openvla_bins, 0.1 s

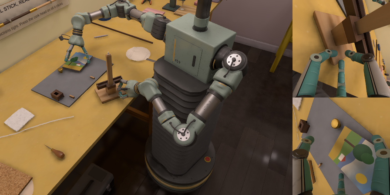R -448 -235 1439, -19 96 20, 27 -15 95, 142, tips 0 -82 146, 76 44 144, -76 44 144. L -133 -43 1278, -62 1 78, -43 -84 -32, 24, tips 0 20 147, 17 -10 147, -17 -10 147. Base. Camera 921, 0 -70 -71

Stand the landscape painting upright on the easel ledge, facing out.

128 128 128 128 128 128 255 128 128 128 128 128 128 128 128 128 128 128 128 128 128 128 50 128 128 128 128 128 128 128 128 128 128 128 128
